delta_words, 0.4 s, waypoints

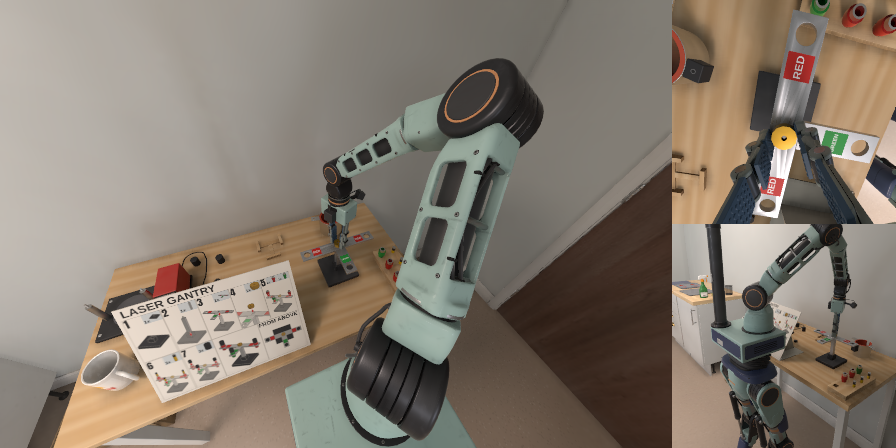R 8 600 510, -1 100 -1, 76 0 -65, 29. Base. Camera 783, 0 71 70, 100 0 0

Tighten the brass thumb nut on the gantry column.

R right 0 cw 1 open 15 B499500500
